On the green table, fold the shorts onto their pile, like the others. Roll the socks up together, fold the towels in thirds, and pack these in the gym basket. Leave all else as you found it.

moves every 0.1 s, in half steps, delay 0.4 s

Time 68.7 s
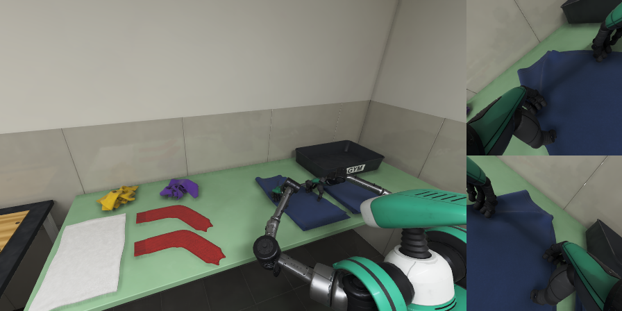C527 R617690504491600499456497590066t515506624i521587625m504588625r487588621l472590609e708666451 L570690486508600505525503403051t515486624i521422625m504420625r488425622l473423610e534669388

Ri500495500m500495500r500495500l500496500 Lt501487495i499514496m500510498r499508500l500508500
Rt499506500i500495500m500495500r500495500l500494500 Lt501486494i499515496m500509498r500507500l500506500
Ri500495500m500495500r500495500l500494500 L498510500t501485493i500515495m501509498r500506500l500505500
Rt499506500i500495500m500495500r500495500l500495500 Lt501484493i500516495m501509498r500506500l500504500
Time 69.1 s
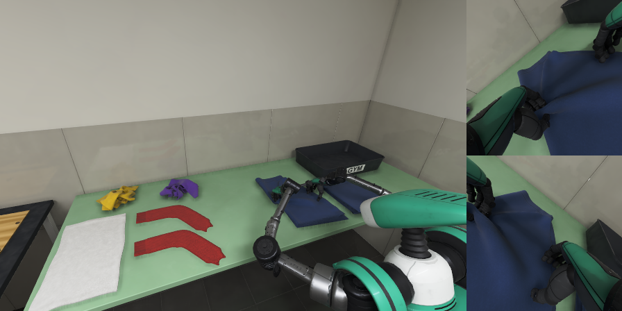C527 R617690504491600499456497590058t515508624i521580625m504583625r487581621l472583609e708666451 L570691486507600506525504403006t517455618i521436624m504432624r488429622l473428610e534669388

Ri500495500m500495500r500495500l500494500 Lt502483492i500517494m501510497l500503500
Rt500506500i500495500m500495500r500495500l500494500 Lr500505499l500503500
Rt500506500i500495500m500495500r500495500l500495500 L500512500t501482491i499518494m500510497
Rt500506500i500495500m500495500r500495500l500495500 Lr500504499
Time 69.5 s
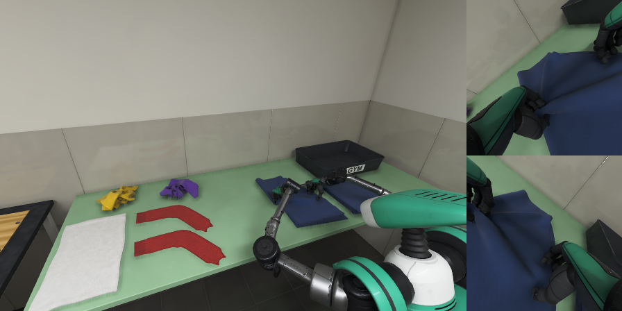C527 R617690504490600499456497590051t515511624i521574625m504579625r487575622l472576609e708666451 L570691486507600506525504403004t517455619i521437624m504436624r488436622l473436610e534669388

Rt500506500i500495500m499495500r500495500l500495500 Lt501481491i499518494m500510497l500501500
Rt499506500i500494500m499495500r500495500l501495500 Li499519493m501511496r500504499l500502500
Rt499507500i500494500m500495500r500495500l501495500 L498512500t501480490
Ri500494500m500495500r500495500l500495500 Li499520493m501511496r500504500l500502500
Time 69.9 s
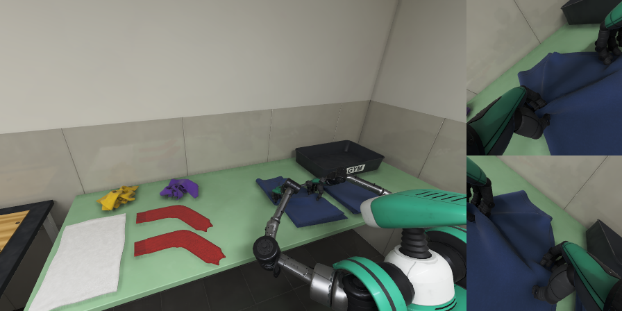C527 R617690504490600499456497590043t516513624i521569625m505574625r487568622l472570609e708666451 L570690486507600506525505403003t518455619i521437625m504437625r487439622l473439610e533669388

Rt500507500i500493500m500495500r500495500l500495500 Lt501479490
Rt500508500i500493499m500495500r500495500l500495500 Lm500512496
Ri500492499m500495500r500495500l500495500 L500512500i498520492r501504499
Rt499509500i500492499m500495500r500495500l500495500 Lt501478489i498521492m500512495l500501500
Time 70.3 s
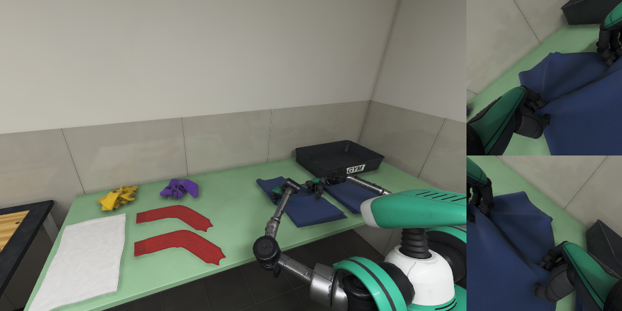C527 R617690503490600499456497590035t515516625i521563626m504569625r487562622l473563609e708666451 L570690486507600507525505403003t518455620i521438625m504437625r487440622l473441610e534669388

Rt499504500m500495500r500495500l500495500 L498512500t501478488m501512495r500504499
R500510502i500492499m500494500r500494500l500495500 Lr500504499
Ri500492498m500494499r500494500l500495500 Ll500501500
Rt499503499i500492498m500494499r500495500
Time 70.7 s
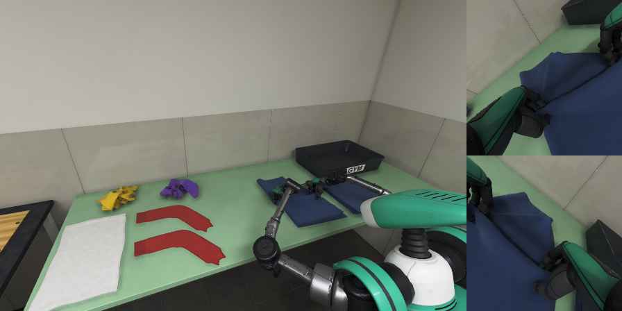C527 R617690503490600499456497590025t516520625i521557626m504564626r487556622l472556609e708666451 L570690486507600507525505403003t518455620i521438626m504438626r487441623l473442610e534669388

Rm500494500
L498510498m500513495
Rm500495500 Li499522492
Rm500494500 Lt502477488
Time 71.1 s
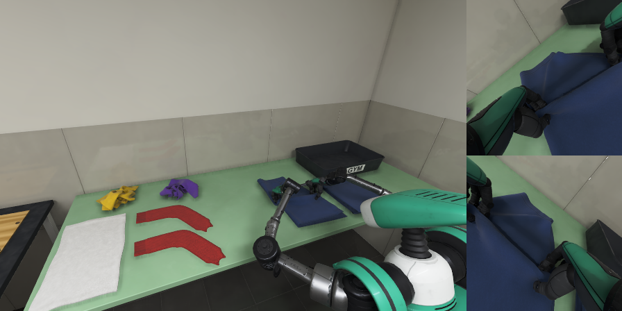C527 R617689504490600499456497590018t516521625i522551626m504557625r487549622l472550609e708666451 L570690486507600506525504403002t518455620i521438626m504438626r487442623l473443610e534669388

Rm500494499 L500512500i498522491r500504499l500501500
R502512500t500514498i499495498m500498498 Lt501476488
Rt501528493i498488495m500496497 Lm501513495
Rt503539486i497482491m501493495 Li501522491
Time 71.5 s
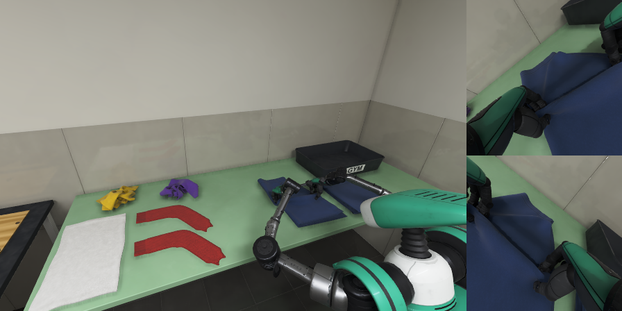C527 R617689504490600499456496590015t516521625i522549625m504552626r487547622l472549609e708666451 L570690486507600506525504403002t518455620i522438626m504439626r487443623l473444610e533669388

Rt503540483i496480489m501491495 L498512500t502476487
Li500523491m501513494r501503499
Rm500490496 Lt501475487l500501500
Rm501490495 Lr501503499
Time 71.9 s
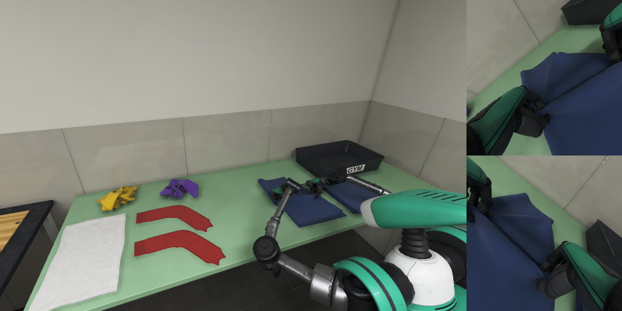C527 R617690503490600499456496590006t516527624i522548625m504549625r487547622l472549609e708666451 L570690486507600506525504403002t517455621i519438626m504439626r487444623l473445610e534669388

Rt504537483
Rm502490495
R500510500
Rt503538483 L498510500
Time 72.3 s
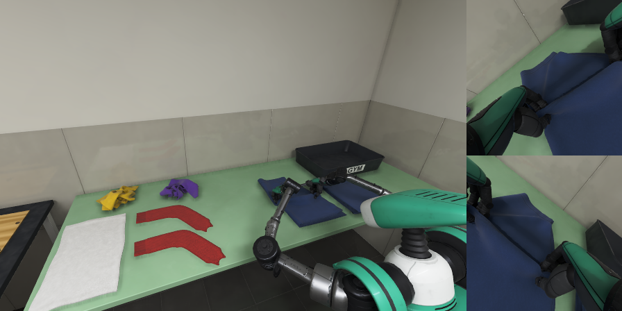C527 R617689504490600499456496590004t516530624i522548625m502548625r487547622l472549609e708666451 L570690486507600506525504403002t519456621i523438626m504439626r487444622l473445610e533669388

hold
hold
R500512502 L500512500r500503499
hold
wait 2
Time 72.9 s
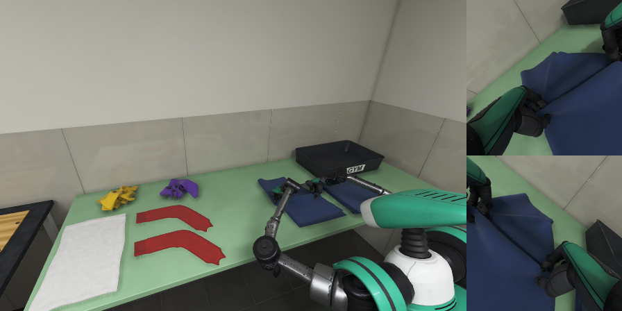C527 R617689504490600499456496590003t516530624i522549625m507549625r487547622l472549609e708666451 L570690486507600506525504403002t519455621i523438626m504439626r487444622l473446610e533669388

hold
R500510500
hold
hold
R500512502
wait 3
R500510500
hold
hold
R500512502
L498510500
hold
R500510500
L500512500
hold
hold
R500500502 L498500500
R500488502500500500500 L498488500500500500500
R500470502502500500500 L500468502m500514494
R500452502504500501500 L500450502504500501500
